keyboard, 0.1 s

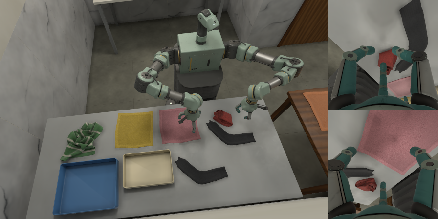R 109 1110 515, 0 100 0, -17 0 98, 129, tips 0 -73 147, 63 36 147, -63 36 147. L 448 1102 558, 4 100 -1, 10 -1 -99, 45, tips 0 31 147, 26 -15 147, -26 -15 147. Base. Camera 2029, -5 88 48, 100 5 0

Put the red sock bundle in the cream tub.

L> d22 s7 z2
